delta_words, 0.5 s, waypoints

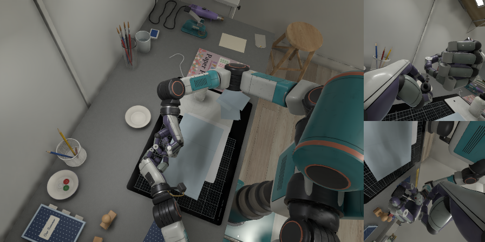R 8 749 234, -59 32 -74, 80 17 -57, 0, tips 18 41 104, 20 52 102, 6 32 73, -8 29 66, -17 31 59. L 8 805 278, 28 39 88, 88 26 -40, 7, tips 16 -27 122, 16 -65 123, 7 -33 75, -8 -29 68, -17 -31 61. Camera 945, 10 89 44, 99 -11 0

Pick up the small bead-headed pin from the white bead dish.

R up 2 near 1t500503498i501496497m500500501r500500499l501500501 L right 0 close 7t501495499i500505499m500500500r500500499l501499501
